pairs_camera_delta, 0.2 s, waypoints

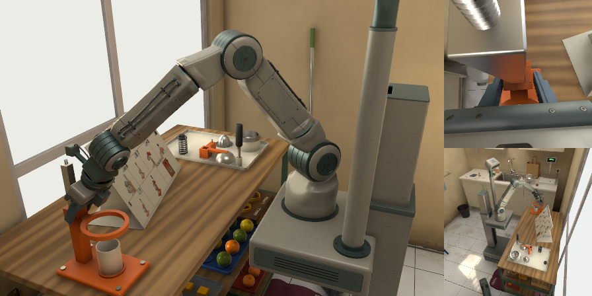R -357 159 984, -50 68 53, 40 -37 84, 48. Base. Camera 702, -1 -92 -40

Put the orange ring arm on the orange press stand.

position x=+0 y=+0 z=+0 rotation rx=-0.1 ry=+0.0 rz=-0.1 grip=+11 | base forward=+0 left=+0 turn_left=+0.0
